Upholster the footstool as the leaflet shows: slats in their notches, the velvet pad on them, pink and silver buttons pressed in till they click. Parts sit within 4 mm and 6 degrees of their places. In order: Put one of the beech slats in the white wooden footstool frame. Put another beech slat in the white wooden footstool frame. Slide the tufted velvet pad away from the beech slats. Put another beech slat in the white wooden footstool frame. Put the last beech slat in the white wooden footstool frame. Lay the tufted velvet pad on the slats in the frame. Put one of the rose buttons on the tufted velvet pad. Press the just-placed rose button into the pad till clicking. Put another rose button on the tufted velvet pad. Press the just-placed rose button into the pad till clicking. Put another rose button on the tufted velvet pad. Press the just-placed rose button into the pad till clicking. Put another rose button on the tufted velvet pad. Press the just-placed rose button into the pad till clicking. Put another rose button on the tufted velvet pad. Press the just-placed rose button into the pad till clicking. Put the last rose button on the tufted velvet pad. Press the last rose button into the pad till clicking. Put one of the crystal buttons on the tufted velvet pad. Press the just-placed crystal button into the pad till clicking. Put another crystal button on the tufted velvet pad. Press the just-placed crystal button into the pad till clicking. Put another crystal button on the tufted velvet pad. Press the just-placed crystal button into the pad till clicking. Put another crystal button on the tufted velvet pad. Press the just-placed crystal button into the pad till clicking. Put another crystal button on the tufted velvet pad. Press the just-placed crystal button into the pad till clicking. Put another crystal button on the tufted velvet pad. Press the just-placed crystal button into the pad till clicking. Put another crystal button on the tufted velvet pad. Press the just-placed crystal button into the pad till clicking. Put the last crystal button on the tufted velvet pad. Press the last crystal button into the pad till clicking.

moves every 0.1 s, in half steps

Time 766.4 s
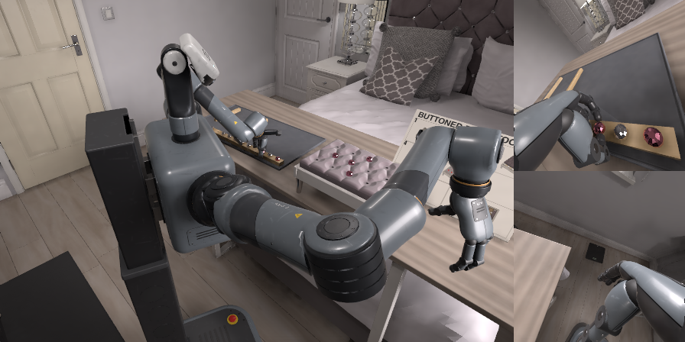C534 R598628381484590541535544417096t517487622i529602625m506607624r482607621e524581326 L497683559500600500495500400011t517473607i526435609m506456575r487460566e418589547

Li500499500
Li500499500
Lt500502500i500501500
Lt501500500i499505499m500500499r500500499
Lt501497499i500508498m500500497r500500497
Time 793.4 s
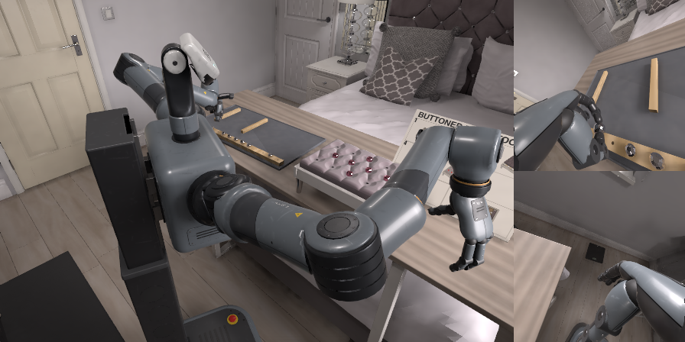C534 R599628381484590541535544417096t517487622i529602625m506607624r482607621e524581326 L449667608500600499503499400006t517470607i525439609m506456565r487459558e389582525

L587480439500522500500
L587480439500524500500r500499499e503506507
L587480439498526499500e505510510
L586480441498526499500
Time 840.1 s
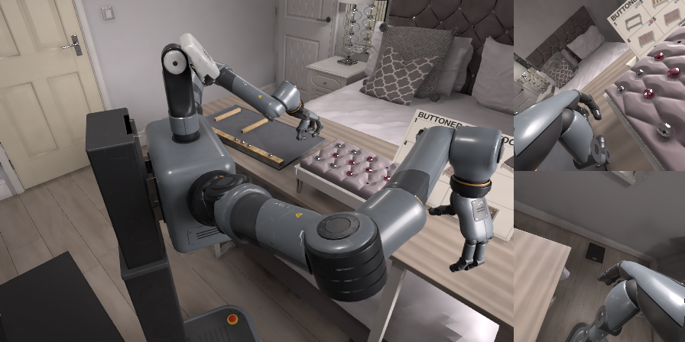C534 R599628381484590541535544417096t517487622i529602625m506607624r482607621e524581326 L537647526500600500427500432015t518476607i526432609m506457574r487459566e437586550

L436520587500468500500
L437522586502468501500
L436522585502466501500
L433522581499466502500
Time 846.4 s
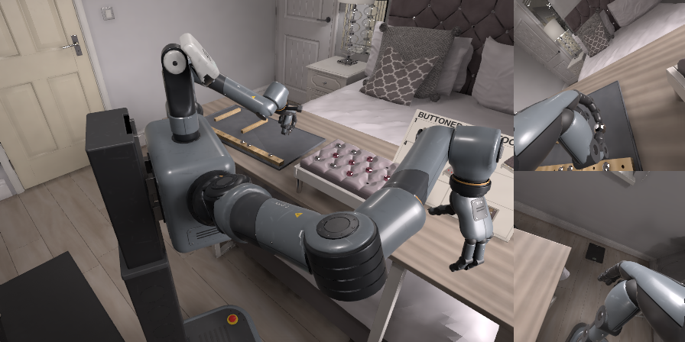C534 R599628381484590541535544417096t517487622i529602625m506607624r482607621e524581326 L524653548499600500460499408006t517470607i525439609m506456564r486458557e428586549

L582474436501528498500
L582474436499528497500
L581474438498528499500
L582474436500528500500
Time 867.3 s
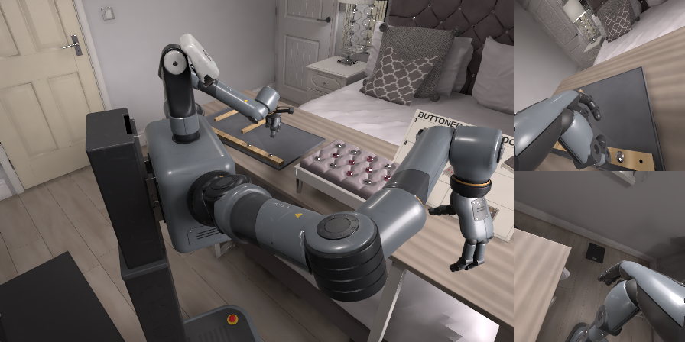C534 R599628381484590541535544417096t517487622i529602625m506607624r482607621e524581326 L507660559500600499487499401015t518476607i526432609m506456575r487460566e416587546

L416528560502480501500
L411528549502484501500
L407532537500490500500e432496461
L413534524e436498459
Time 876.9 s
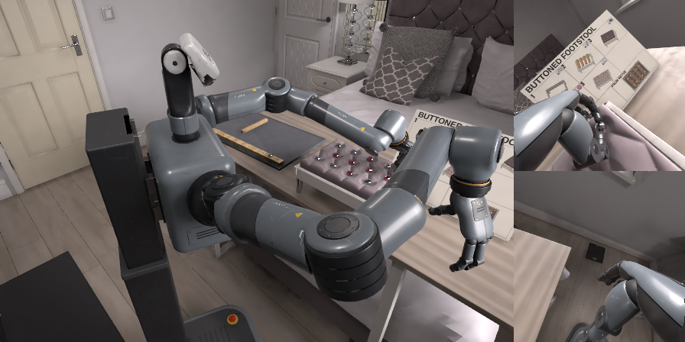C534 R599628381484590541535544417096t517487622i529602625m506607624r482607621e524581326 L613653475500600500411500454007t518471607i525439609m506455566r487458558e509597504

L500502500i500503499
L500504500t500499500i500501500
L500504500t500501500i500499500
L500504500
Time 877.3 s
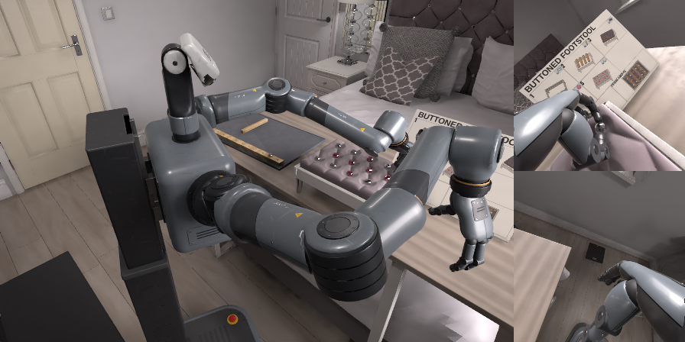C534 R599628381484590541535544417096t517487622i529602625m506607624r482607621e524581326 L613654475500600500411500454009t518472608i525438609m506455566r487458558e509597504

Lt500502500i500498500
L500498500t500503500i500498500
L500488500t500505501i500496500
L500478500t500503500i500496500m500501503r500501502
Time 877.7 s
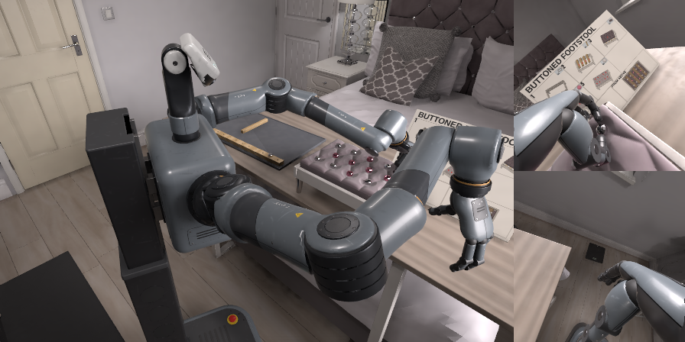C534 R599628381484590541535544417096t517487622i529602625m506607624r482607621e524581326 L613653475500600500411500454013t518475608i526435609m506455566r487458558e509597504

L508482505t500501500m500501505r500501505
L518490512m500500506r500501506
L523498512m500500505r500501505
L521504511m500500504r500500503
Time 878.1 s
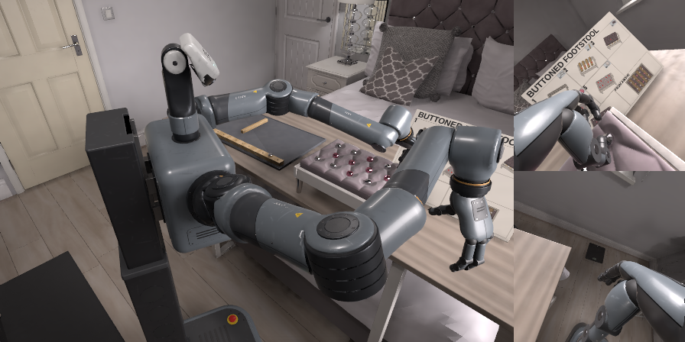C534 R599628381484590541535544417096t517487622i529602625m506607624r482607621e524581326 L617651477500600500411499454015t518476608i526432609m506456573r487460565e510597501

L513516506r500500502
L503522502
L499518502
L501516503502500501500
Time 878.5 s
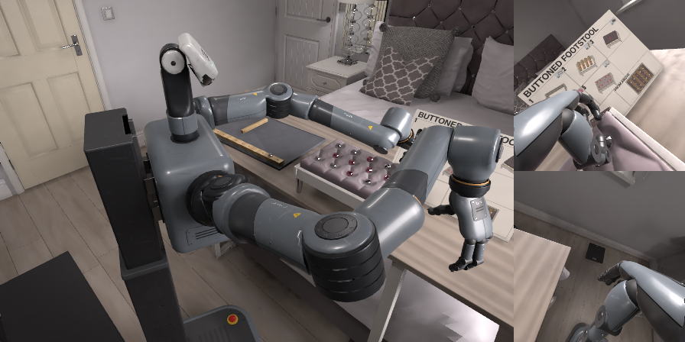C534 R598628381484590541535544417096t517487622i529602625m506607624r482607621e524581326 L618653477500600499411500454014t518475606i526432609m506456574r487460566e510599499

Lt499501502
hold
L502512501
L501494503
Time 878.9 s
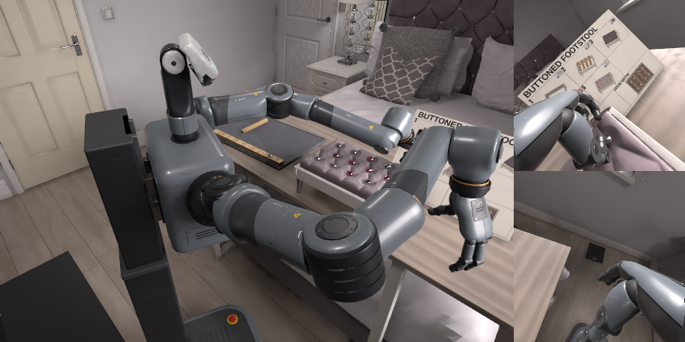C534 R598628381484590541535544417096t517487622i529602625m506607624r482607621e524581326 L618653477499600500411499454014t518475607i526432609m506456574r487460566e510599498

L497472505
L472454518e480460546
L441452533e462448580
L419466548498494499500e452456593
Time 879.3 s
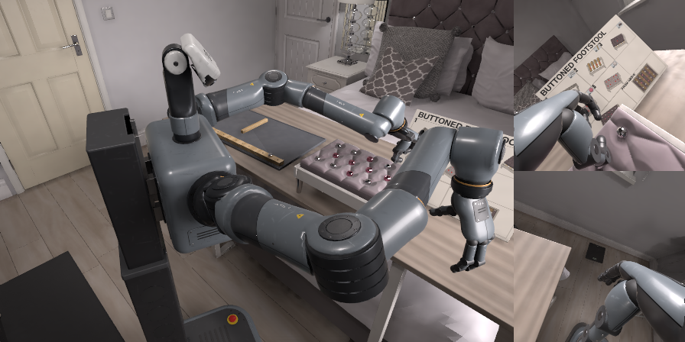C534 R599628381484590541535544417096t517487622i529602625m506607624r482607621e524581326 L610644482500600501412500453015t517476608i526432609m506456574r487460566e506592508

L411484557497486501500t500500499e445468588
L408494562499480502500
L409500560499476502500
L410500558499472502500
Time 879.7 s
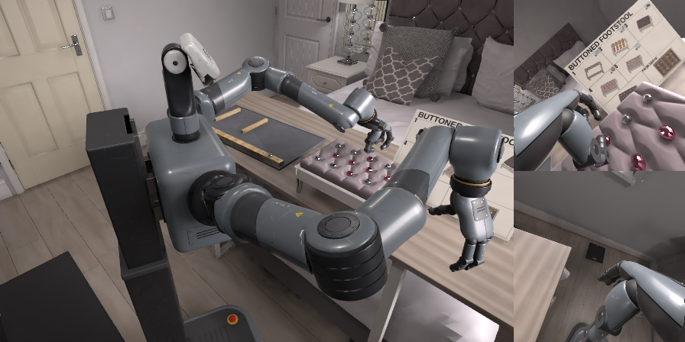C534 R599628381484590541535544417096t517487622i529602625m506607624r482607621e524581326 L590643496501600500420501440015t517475607i526432609m506456574r487460566e493587527

L406502561501470503500e437482552
L406502561501470503500e436484547
L406502561499468502500e434488543
L408504562498466503500e436490537
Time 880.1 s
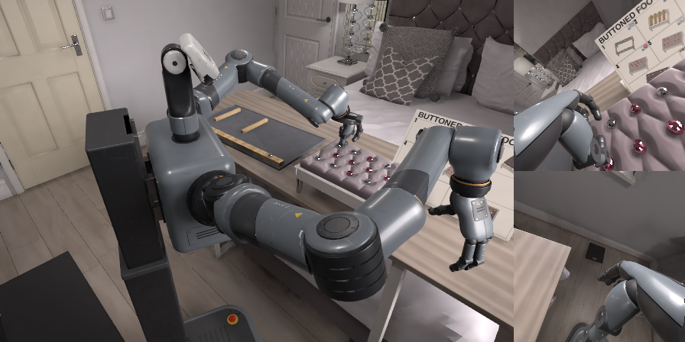C534 R599628381484590541535544417096t517487622i529602625m506607624r482607621e524581326 L569643509501600500436500423015t517475607i526432609m506456574r487460566e478584538

L407506563501466503500e432492535
L408508562501466503500e433496530
L408510562499466502500e428498527
L408518562499468502500
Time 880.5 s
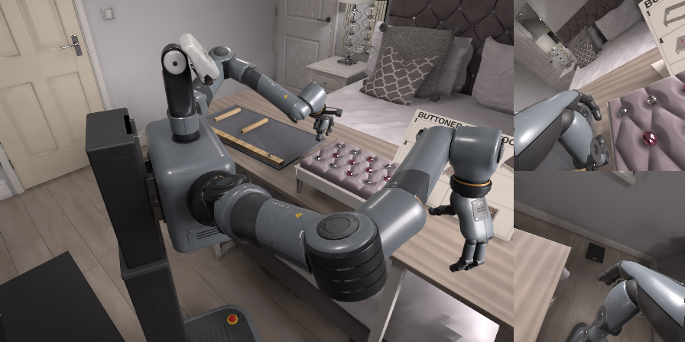C534 R599628381484590541535544417096t517487622i529602625m506607624r482607621e524581326 L550645522501600500458500409015t517475607i526432609m506456574r487460566e462583545

L410528558501470503500
L411538557501470503500
L414542556501472503500
L414546556499474502500
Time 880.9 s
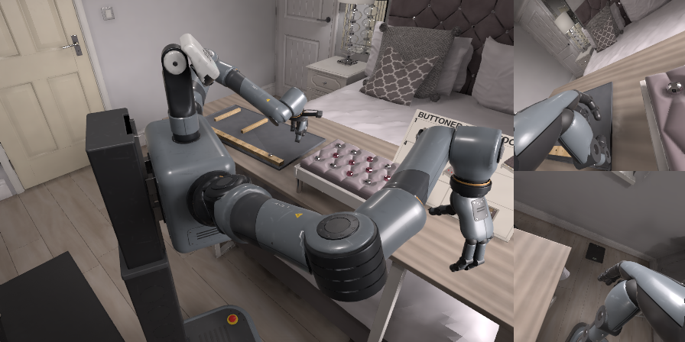C534 R599628381484590541535544417096t517487622i529602625m506607624r482607621e524581326 L531653535500600500478500402015t517475607i526432609m506456574r487460566e446585549

L415546554500476500500
L415548554502478501500
L421546549502482501500
L441536533
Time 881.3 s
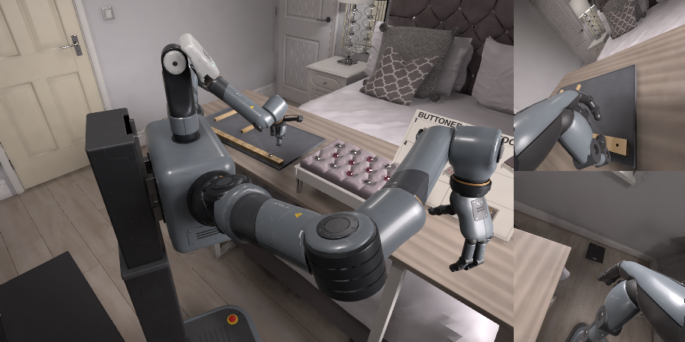C534 R599628381484590541535544417096t517487622i529602625m506607624r482607621e524581326 L513663546500600500493500400015t517475607i526432609m506456574r487460566e430588550

L463522517
L472518513
L475518513e481490492
L475518513e485482490
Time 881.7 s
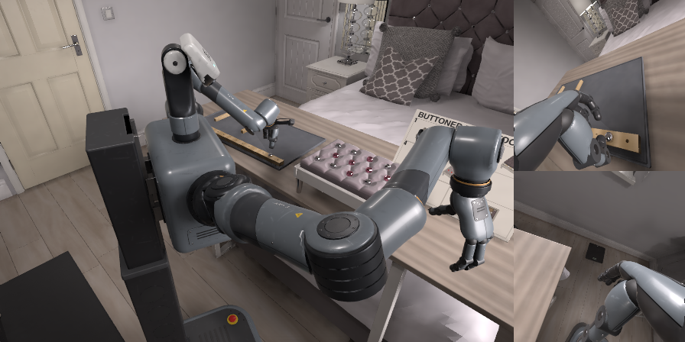C534 R599628381484590541535544417096t517487622i529602625m506607624r482607621e524581326 L507667549500600500493500400015t517475607i526432609m506456574r487460566e423588548

L475518513e482484491
L476534508
L481544504
L489532502
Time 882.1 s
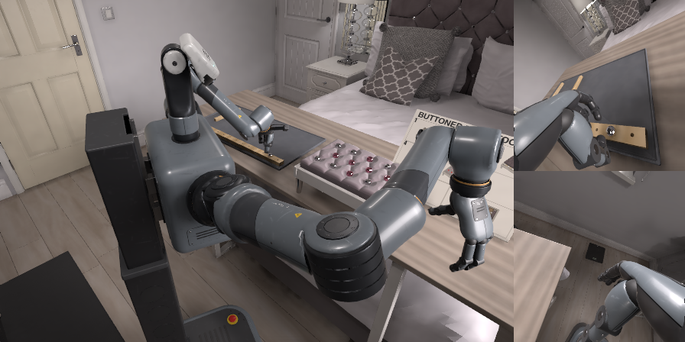C534 R599628381484590541535544417096t517487622i529602625m506607624r482607621e524581326 L502675551500600500493500400015t517475607i526432609m506456574r487460566e422586547

L497514501
hold
hold
hold
hold
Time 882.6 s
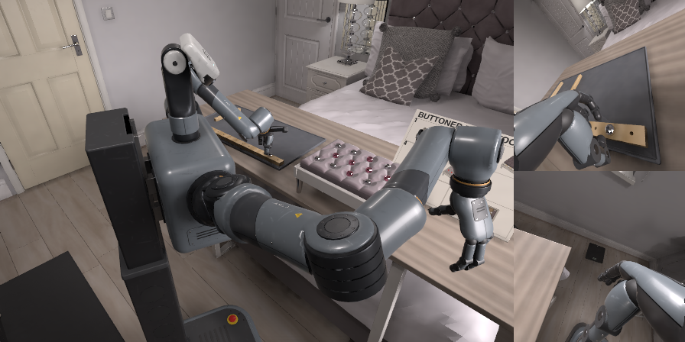C534 R599628381484590541535544417096t517487622i529602625m506607624r482607621e524581326 L502675551500600500493500400015t517475607i526432609m506456574r487460566e422587547

L504514505497498501500e507508504
L507528507496498500500e517510506
L506532506e517508506
L503526502e516508505
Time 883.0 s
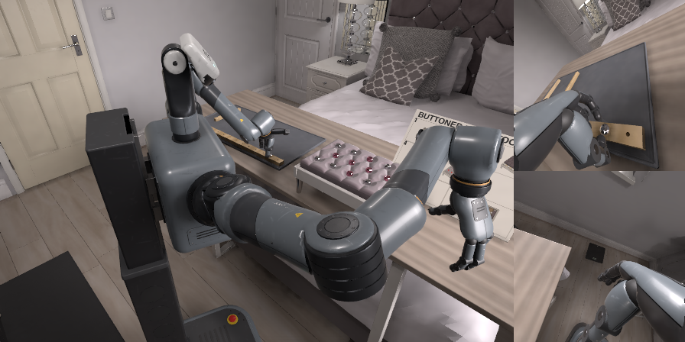C534 R599628381484590541535544417096t517487622i529602625m506607624r482607621e524581326 L503679552500600498494498400015t517475607i526432609m506456574r487460566e425588549

L500522500e511508505
L500516500500500500500e509508504
L500508500
Li500499500
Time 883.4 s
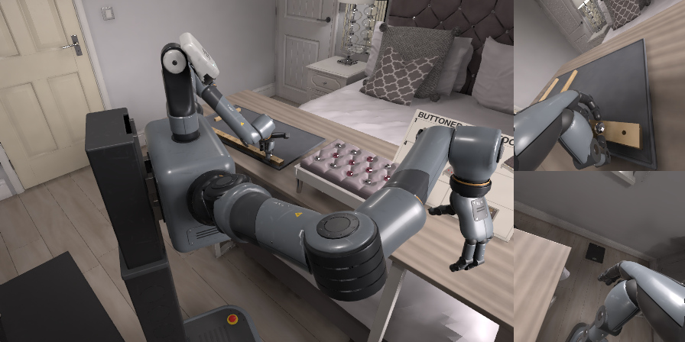C534 R599628381484590541535544417096t517487622i529602625m506607624r482607621e524581326 L504683552500600499494499400014t517475607i526433609m506456574r487460566e427589549

hold
L498504499
Lt500498501i500502501
Lt500496501i500504501
hold
Lt500496500i500505500
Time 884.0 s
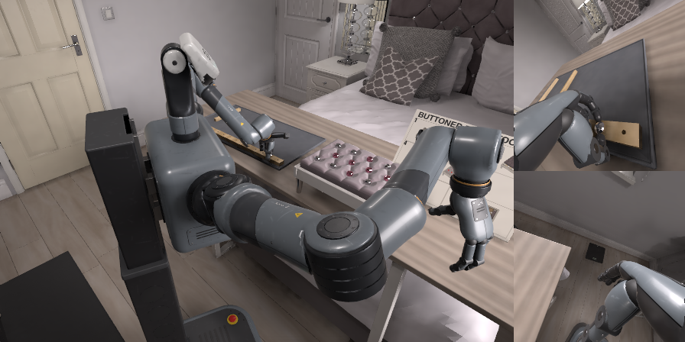C534 R599628381484590541535544417096t517487622i529602625m506607624r482607621e524581326 L504683552500600499494499400010t517473608i526435609m506456574r487460566e426589549

Li500499500
Li500499500
Lt500501499i500502499
Lt500499499i499506498m500500497r500500497
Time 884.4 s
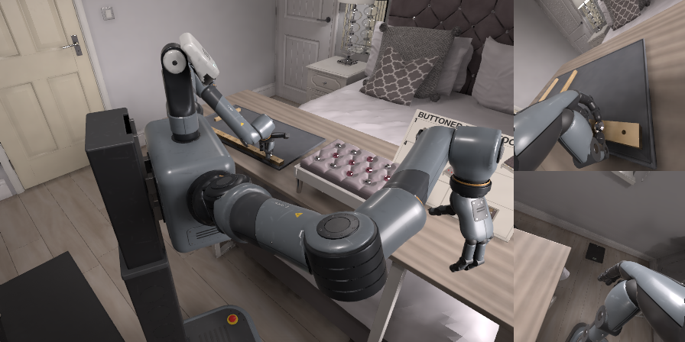C534 R599628381484590541535544417096t517487622i529602625m506607624r482607621e524581326 L504683552500600499494499400009t517471607i526435608m506456574r487460566e426589549

L498502499t501496498i500508497
L498486499m500500497r500500497
L501468498t501494499i500506499m500500497r500500497
L514446493m500500497r500500497
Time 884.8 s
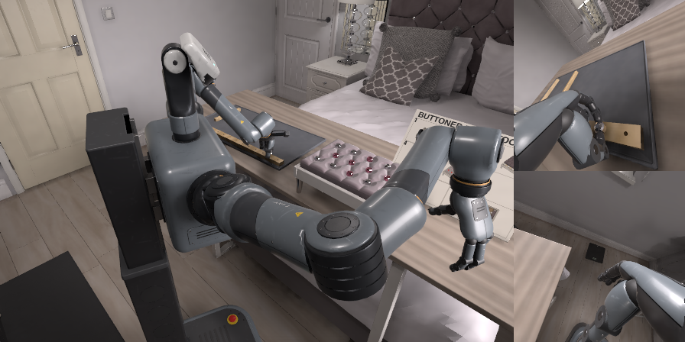C534 R599628381484590541535544417096t517487622i529602625m506607624r482607621e524581326 L504680552500600498494498400007t517471607i525439608m506456571r487460563e425589549

L530432484t501493498m500500497r500500497
L549432468i499507497m500500497r500500497
L566434452500504500500
L572440444500510500500t501492498m500500497r500499498
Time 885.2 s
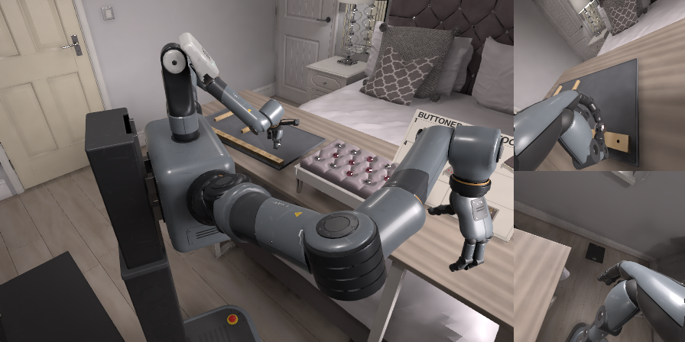C534 R598628381484590541535544417096t517487622i529602625m506607624r482607621e524581326 L512667546500600498493498400006t517470607i525439609m506456567r487460559e431586549

L570442436500516500500e566474497
L566444431500522500500e565470492
L563444429500524500500t502493497i499508496m500499498r500499499e560472489
L563448429500526500500e559474486
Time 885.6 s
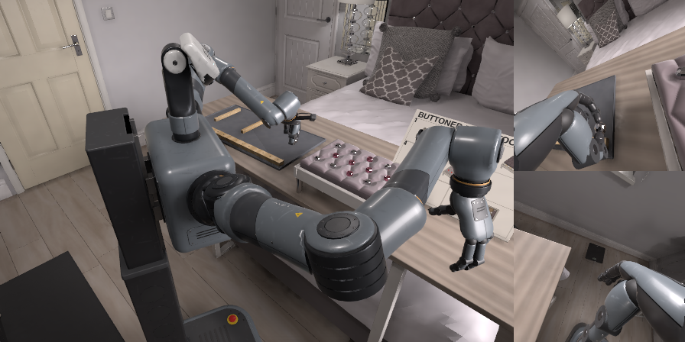C534 R599628381484590541535544417096t517487622i529602625m506607624r482607621e524581326 L528653530500600499478499403006t516470607i525439609m506456564r487458558e445580548

L565450425500528500500
L564456423500530500500
L565462421500530500500
L567472419500532500500e562480474
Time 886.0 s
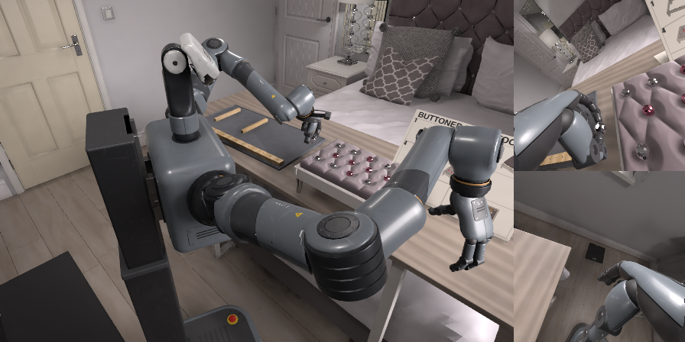C534 R599628381484590541535544417096t517487622i529602625m506607624r482607621e524581326 L542644513499600499457499410007t516470607i525439609m506455563r487458557e459575543

L568482418498534499500e563484469
L568488418499534497500e564492468
L568494418501534498500e565498466
L569496416501534498500e565502461
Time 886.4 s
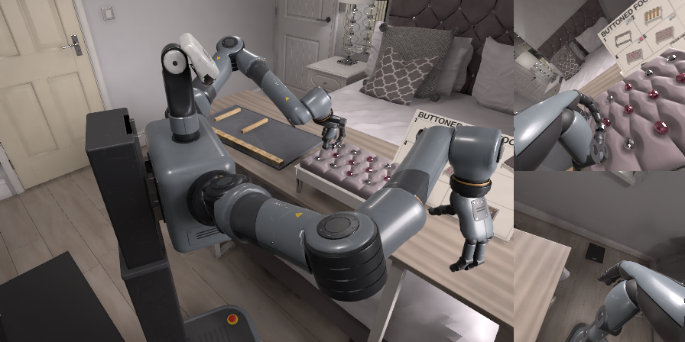C534 R599628381484590541535544417096t517487622i529602625m506607624r482607621e524581326 L555641497499600500437499422007t516470607i525439609m506455563r487458557e474573535

L570498417499534497500e562504459
L570500417499532497500e560506455
L568500418498528499500e560510451
L568500418498526499500e558514447
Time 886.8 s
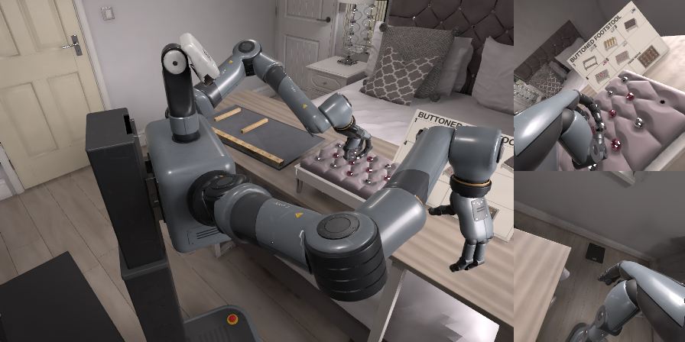C534 R599628381484590541535544417096t517487622i529602625m506607624r482607621e524581326 L572640476498600500419499442007t516470607i525439609m506455563r487458557e488574525

L569504419499524497500e557516442
L567510422499518497500e556520436
L561516428499510497500e553524432
L543532449e537526450
